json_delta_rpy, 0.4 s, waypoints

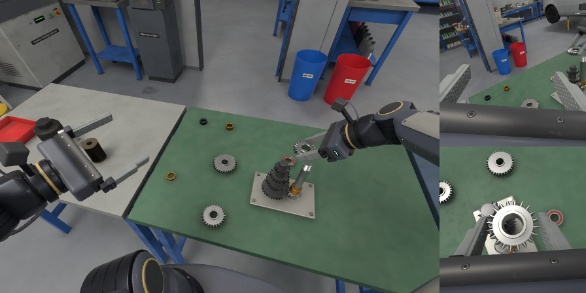R 501 -117 230, 21 59 -78, 94 -33 0, 65. L 278 278 393, 89 -45 -7, -45 -84 -30, 110. Base. Camera 46 20 700, 64 17 -75, 26 -97 0

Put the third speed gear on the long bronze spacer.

{"right": {"position": {"x": -28.2, "y": -18.0, "z": 0.6}, "rotation": {"roll": -0.1, "pitch": 0.3, "yaw": 0.4}, "grip": 0.50}, "left": {"position": {"x": 0.2, "y": 0.4, "z": -0.2}, "rotation": {"roll": 0.0, "pitch": 0.0, "yaw": 0.1}}, "base": {"forward": 0.7, "left": 0.0, "turn_left": 0.0}}
